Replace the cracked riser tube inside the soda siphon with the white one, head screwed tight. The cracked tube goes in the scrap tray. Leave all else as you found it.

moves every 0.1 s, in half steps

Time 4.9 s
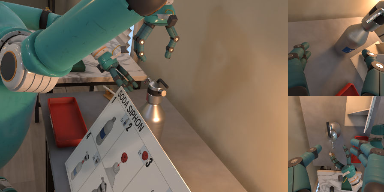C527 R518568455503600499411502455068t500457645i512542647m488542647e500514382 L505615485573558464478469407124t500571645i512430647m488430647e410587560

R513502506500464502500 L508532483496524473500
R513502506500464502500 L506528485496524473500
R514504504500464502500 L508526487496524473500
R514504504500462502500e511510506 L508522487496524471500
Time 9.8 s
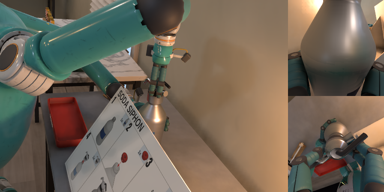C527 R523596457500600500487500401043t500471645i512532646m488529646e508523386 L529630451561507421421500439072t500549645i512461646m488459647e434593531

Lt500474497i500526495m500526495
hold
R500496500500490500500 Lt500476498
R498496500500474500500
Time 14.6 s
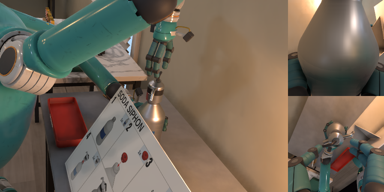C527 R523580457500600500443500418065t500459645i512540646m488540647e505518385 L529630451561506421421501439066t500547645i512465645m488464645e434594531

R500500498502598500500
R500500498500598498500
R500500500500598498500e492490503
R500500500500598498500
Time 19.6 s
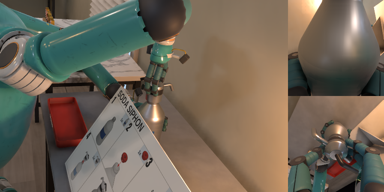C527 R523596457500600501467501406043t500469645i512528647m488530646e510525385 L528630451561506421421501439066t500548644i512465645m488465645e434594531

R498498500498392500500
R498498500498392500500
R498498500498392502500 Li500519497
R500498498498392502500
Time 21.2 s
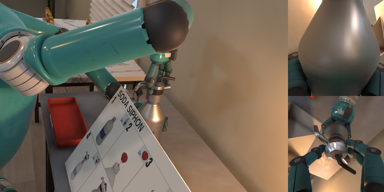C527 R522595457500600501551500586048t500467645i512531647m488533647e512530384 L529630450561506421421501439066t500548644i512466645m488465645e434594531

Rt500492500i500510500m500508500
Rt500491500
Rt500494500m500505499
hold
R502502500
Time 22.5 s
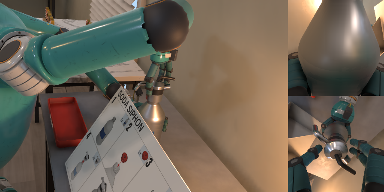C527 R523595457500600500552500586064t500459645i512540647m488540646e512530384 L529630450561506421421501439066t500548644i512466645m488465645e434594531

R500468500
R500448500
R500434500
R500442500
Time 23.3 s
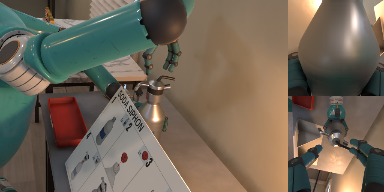C527 R523580457500600500582500557064t500459645i512540647m488540646e510526384 L529630450561506421421501439066t500548644i512466645m488465645e434594530

R500502500500604498500
R500500500500602498500
R500500500502604500500
R500500500502604500500e498500500
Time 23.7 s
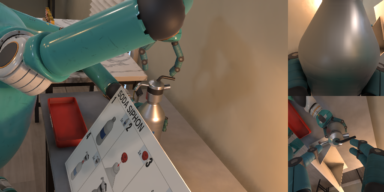C527 R523580457500600500598500482064t500459645i512540647m488540646e509524384 L529630450561506421421501439066t500548644i512466645m488465645e434594531

R500500500500604500500
R500500500500604500500
R500498500500602498500
R500500498500602498500
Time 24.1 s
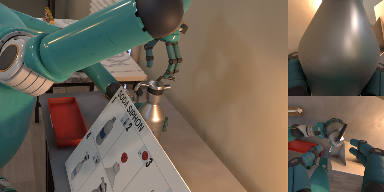C527 R523579457500600500549500413064t500459645i512540647m488540646e508523384 L529630450561506421421501439066t500548644i512466645m488465645e434594531

R500500500500604498500e498496500
R500500500500604500500
R502502500500604500500
R500500500502604500500
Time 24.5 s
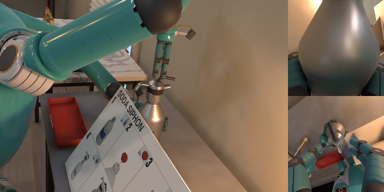C527 R523580457500600500482500402064t500459645i512540647m488540646e507522384 L529630451561506421421501439066t500548644i512466645m488465645e434594531

R500500500502604498500
R500500500500602498500e496494501
R500500500500602500500
R502500500500604500500
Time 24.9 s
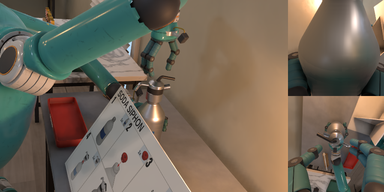C527 R523580457500600500418500443064t500459645i512540647m488540646e506520384 L529630450561506421421501439066t500548644i512466645m488465645e434594531

R500500500500604500500
R500500500502604500500
R500500500502604500500e494492501
R500500500500602500500
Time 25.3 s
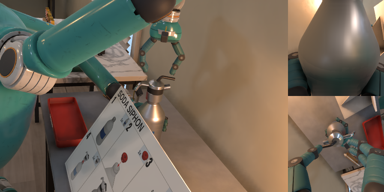C527 R522580457500600501402499519064t500459645i512540647m488540646e504517385 L529630450561506421421501439066t500548644i512466645m488465645e434594531

R502500500500602498500
R500500500500604498500e489486505
R500500500500604500500
R500500500500604500500
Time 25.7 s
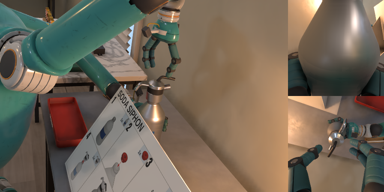C527 R523580457500600500452500588064t500459645i512540647m488540646e500513387 L529630450561506421421501439066t500548644i512466645m488465645e434594531

R500498500502596500500
R500500500502560500500
R500500498500520500500
hold
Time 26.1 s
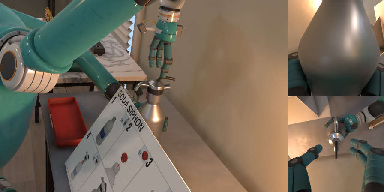C527 R522579457500600500477500597064t500459645i512540647m488540646e499511387 L529630450561506421421501439066t500548644i512466645m488465645e434594531

hold
R500502500500506500500
R500502500500512500500
R500502502500522500500e500500502
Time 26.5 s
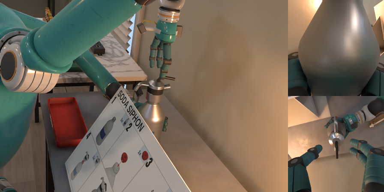C527 R522580457500600500484500599064t500459645i512540647m488540646e498511387 L529630450561506421421501439066t500548644i512466645m488465645e434594531

R500506502500530500500
R500514502500532500500
R498522502500528498500
R498544500500518500500
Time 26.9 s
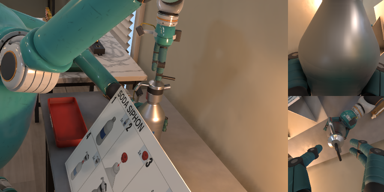C527 R522584458500600500506500600064t500459645i512540647m488540646e498510388 L529630450561506421421501439066t500548644i512466645m488465645e434594531

R500562498
R502560498
R502544500
R500522500
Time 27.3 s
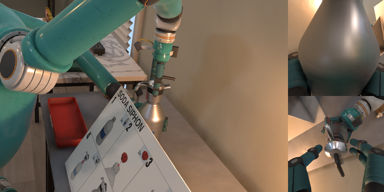C527 R522595457500600500507500600064t500459645i512540647m488540646e500511391 L529630451561506421421501439066t500548644i512466645m488465645e434594531

hold
R500500500
Rt500504500i500496499m500496500
Rt500505500i500495499m500495500
Ri500495500
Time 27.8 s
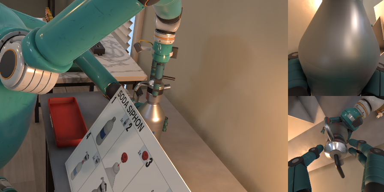C527 R522595457500600500507500600057t500462645i512537646m488537646e500512391 L529630450561506421421501439066t500548644i512466645m488465645e434594531

Rt500505500i500495500m500495500
Rt500505500i500495500m500495500
Ri500495500m500495500
Rt500504500i500495500m500495500
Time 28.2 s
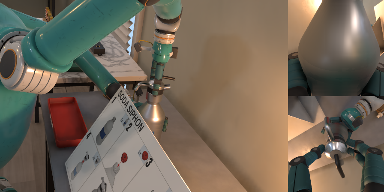C527 R522595457500600500507500600048t500467645i512531646m488532646e500512391 L529630451561506421421501439066t500548644i512466645m488465645e434594531

Rt500499500i500495500m500495500
Ri500495500m500501500
Rt500506499i500497499m500497499
Rt500518496i500490498m500489498
Rt500528492i500483495m500481495
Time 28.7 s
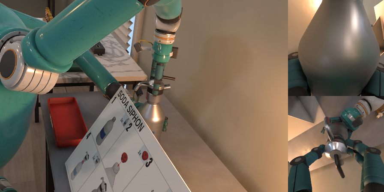C527 R522595457500600500507500600043t500469645i512529646m488530646e500512391 L529630451561506421421501439066t500548644i512466645m488465645e434594531

R500500500500494500500t500528490i500480494m500479494
R500500500500458500500t500528490i500478494m500477494
R500500500500418500500i500478493e518522486
R500500502498400500500
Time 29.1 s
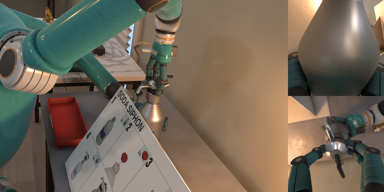C527 R522595457500600500467500594042t500470645i512528646m488530646e502514389 L529630451561506421421501439066t500548645i512466645m488465645e434594531

R500500500498398500500
R500500502500398502500
R500500500498398502500e515520492
R500500500498398500500
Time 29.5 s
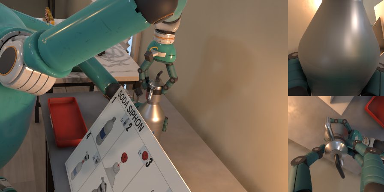C527 R522595457500600500410500544042t500470645i512528646m488529646e505518387 L528630451561506421421501439066t500548644i512466645m488465645e434594531

R500500502500398500500
R500498502500398502500
R500500502498398502500
R500500502498398500500
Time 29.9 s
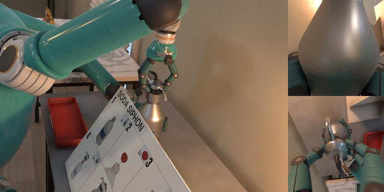C527 R522595457500600500405500469042t500470645i512528646m488529646e507521386 L528630451561506421421501439066t500548644i512466645m488465645e434594531

R498498502500398500500e509514495
R498500500500398500500
R498500500500396502500
R498500502498396502500
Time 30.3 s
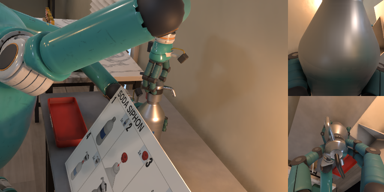C527 R522595457500600500454500411042t500470645i512528646m488529646e509523385 L528630451561506421421501439066t500548644i512466645m488465645e434594531

R498500500498398500500
R498500500498398500500e506512497
R498500500498398502500
R498500500498398502500
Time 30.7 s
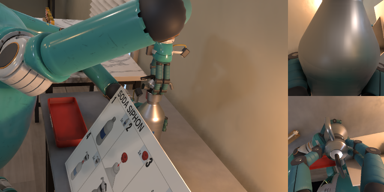C527 R522595458500600500529500404042t500470645i512528646m488530646e510525385 L528630451561506421421501439066t500548644i512466645m488465645e434594531

R498500500498398502500
R498500500498396500500
R498500498500398500500
R500500498500398502500e506512497
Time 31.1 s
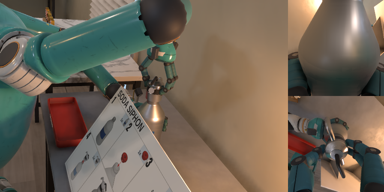C527 R522595457500600501588500452042t500470645i512528646m488530647e510526384 L528630450561506421421501439066t500548644i512466645m488465645e434594531

R500500500498398500500
R500500500498398500500
R500500500498404500500
R500500500500440500500
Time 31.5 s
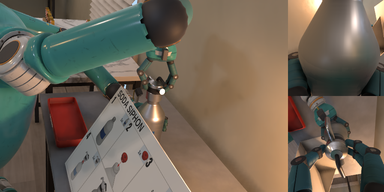C527 R522595457500600500598500520042t500470645i512528646m488530647e511528384 L529630451561506421421501439066t500548644i512466645m488465645e434594531

R500500500500478500500
hold
hold
R500498500500484500500
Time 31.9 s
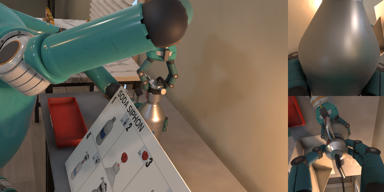C527 R522595457500600500597500526042t500470645i512528646m488530647e511528384 L529630451561506421421501439066t500548644i512466645m488465645e434594531

R500496500500464500500
R500496500500440500500
R500496500500420500500
R500496500500412500500e505510497
